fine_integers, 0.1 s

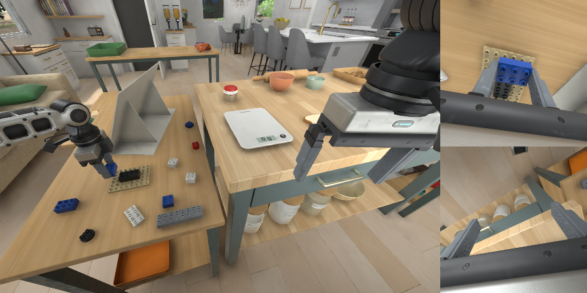R 291 -180 269, 0 0 -100, 0 100 0, 110. L 470 388 60, 0 0 -100, 95 30 0, 46. Base. Camera 125 2 462, 76 2 -65, 3 -100 0
29094,-17974,26855,-1,-31414,1,11000,46962,38755,5952,-18562,-25297,14,4639,0,0,0

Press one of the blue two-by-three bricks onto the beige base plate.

29087,-17952,26868,-2,-31417,-1,11000,47066,38252,5400,-18680,-25235,-43,3646,-2,0,1
